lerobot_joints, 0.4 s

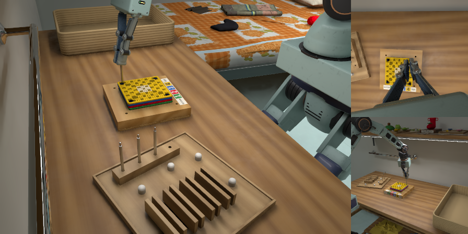R joints 50 33 26 99 -5 38 -37, 545 -237 134, 28 6 -96, 21 -98 0, 4. Torso joints 312. Camera 763 489 459, -39 -72 -57, -89 46 3
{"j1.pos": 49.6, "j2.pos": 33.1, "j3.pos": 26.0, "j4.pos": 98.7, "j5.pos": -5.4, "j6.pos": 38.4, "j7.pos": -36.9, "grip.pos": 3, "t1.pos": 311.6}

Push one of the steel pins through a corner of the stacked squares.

{"j1.pos": 48.9, "j2.pos": 35.2, "j3.pos": 25.2, "j4.pos": 99.5, "j5.pos": -6.1, "j6.pos": 35.5, "j7.pos": -36.8, "grip.pos": 0, "t1.pos": 311.6}
